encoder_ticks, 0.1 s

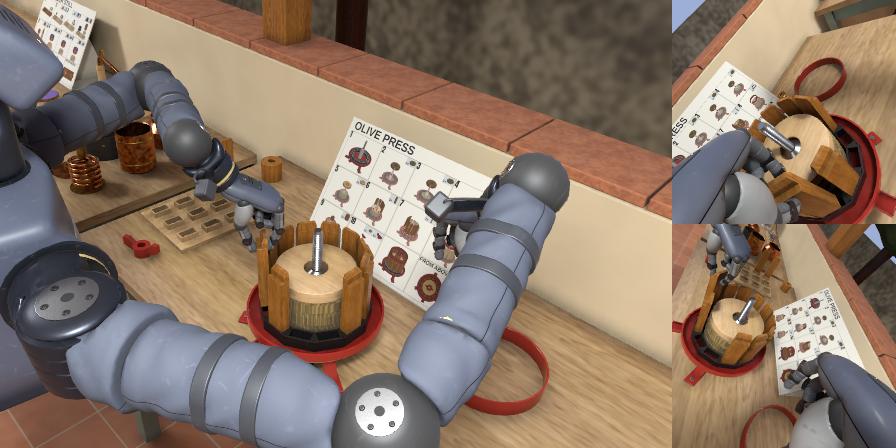R joints 96 61 -74 83 117 -85 -44, 540 -311 320, 0 0 -100, 34 94 0, 49, tips 15 3 125, 15 90 125, 6 44 75, -10 40 66, -22 39 60. L joints 93 27 -84 131 59 -89 81, 409 -5 228, 2 0 -100, -92 38 -2, 6, tips 15 -31 124, 16 -59 125, 6 -45 63, -10 -43 56, -22 -41 51. Torso joints 621. Base. Camera 5 -737 833, 50 66 -56, 81 -58 4
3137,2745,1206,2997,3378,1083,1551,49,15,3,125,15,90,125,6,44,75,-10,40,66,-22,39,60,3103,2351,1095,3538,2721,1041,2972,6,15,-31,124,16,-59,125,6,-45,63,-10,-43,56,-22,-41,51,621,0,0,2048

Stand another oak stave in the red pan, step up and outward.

3157,2747,1180,2997,3389,1090,1548,49,16,3,125,15,90,126,6,44,75,-10,40,66,-21,39,59,3089,2333,1081,3515,2698,1036,2985,0,16,-43,121,18,-47,121,6,-45,63,-10,-42,56,-21,-41,52,620,0,0,2048
